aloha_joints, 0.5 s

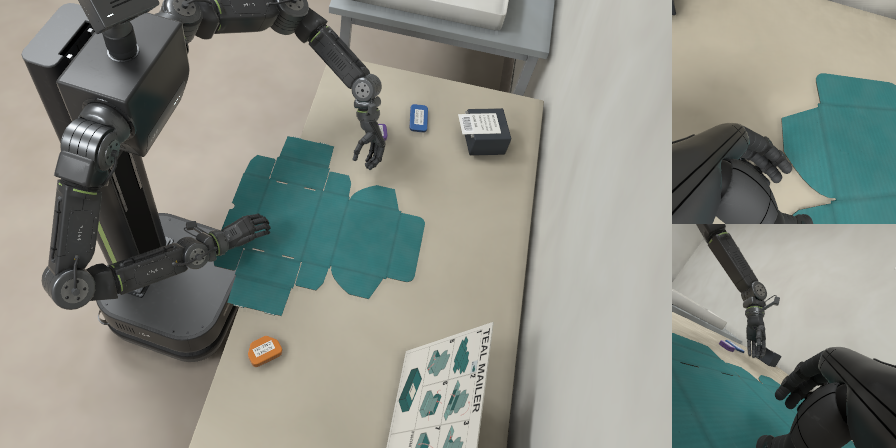R joints -1 51 -48 117 -3 2 46, 371 -65 853, 30 60 -74, 57 51 64, 34, tips 13 16 105, 17 62 105, 3 63 105, -10 63 102, -23 65 92. L joints 66 52 -90 72 114 -42 44, 571 229 871, -22 -79 -57, -79 -19 58, 39, tips 13 -13 104, 18 -65 105, 3 -65 105, -10 -66 102, -23 -68 92. Torso joints 763. Base. Camera 794 -928 2373, -13 52 -84, 95 32 6
[1.150, 0.901, -1.564, 1.262, 1.989, -0.734, 0.770, 0.49, 0.013, -0.013, 0.104, 0.018, -0.065, 0.105, 0.003, -0.065, 0.105, -0.010, -0.066, 0.102, -0.023, -0.068, 0.092, -0.011, 0.894, -0.832, 2.043, -0.056, 0.034, 0.806, 0.42, 0.013, 0.016, 0.105, 0.017, 0.062, 0.105, 0.003, 0.063, 0.105, -0.010, 0.063, 0.102, -0.023, 0.065, 0.092, 0.763, 0.000, 0.000, 0.000]

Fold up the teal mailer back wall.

[0.995, 0.859, -1.416, 1.067, 2.362, -0.783, 0.686, 0.49, 0.013, -0.013, 0.105, 0.018, -0.065, 0.105, 0.003, -0.065, 0.105, -0.010, -0.066, 0.102, -0.023, -0.068, 0.092, -0.680, 0.552, -0.427, 1.973, -0.227, 0.606, 0.340, 0.42, 0.013, 0.016, 0.105, 0.017, 0.062, 0.106, 0.003, 0.063, 0.105, -0.010, 0.063, 0.102, -0.023, 0.065, 0.092, 0.763, 0.000, 0.000, 0.000]
